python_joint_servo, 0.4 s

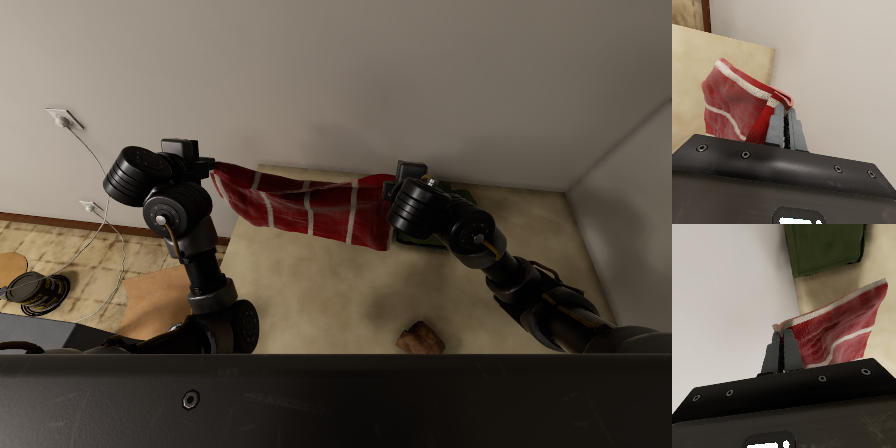R joints 29 19 -44 131 -20 -109 162, 514 -143 1158, 77 -10 -63, -63 9 -77, 4. L joints 19 -9 10 125 33 -95 39, 574 293 1157, 76 -10 -64, 63 -8 77, 4. Torso joints 944. Base. Head 0 58. Camera 119 -1 1625, 53 0 -85, 0 -100 0
right.servo_j([0.506, 0.330, -0.776, 2.292, -0.354, -1.897, 2.834])
right.gripper.move(0.004)
left.servo_j([0.338, -0.162, 0.177, 2.181, 0.581, -1.666, 0.673])
left.gripper.move(0.004)
torso.move(0.944)
base.move(0.000, 0.000, 0.000)
head.move(-0.001, 1.014)

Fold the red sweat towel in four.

right.servo_j([0.534, 0.331, -0.787, 2.291, -0.379, -1.900, 2.862])
right.gripper.move(0.000)
left.servo_j([0.359, -0.160, 0.168, 2.183, 0.650, -1.661, 0.613])
left.gripper.move(0.000)
head.move(0.001, 1.013)
